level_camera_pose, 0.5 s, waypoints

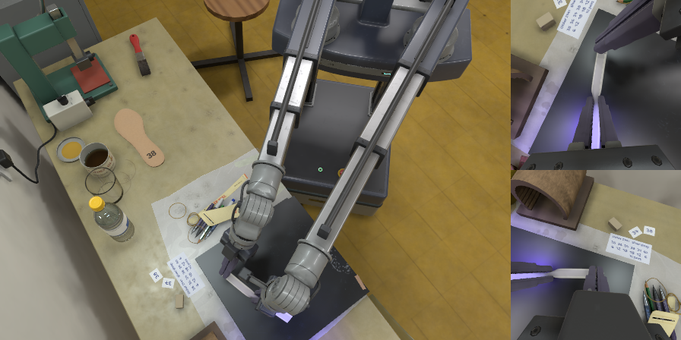R -83 1036 226, -33 87 -36, -74 0 67, 2. L -3 1055 167, -27 95 13, 42 0 91, 9. Camera 1077, -1 90 44, 100 1 0
R479759307467587464426500567002 L499764292473595513542500591009

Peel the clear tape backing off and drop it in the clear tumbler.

R479747307467587464426500567005 L499752292472595513542500591009
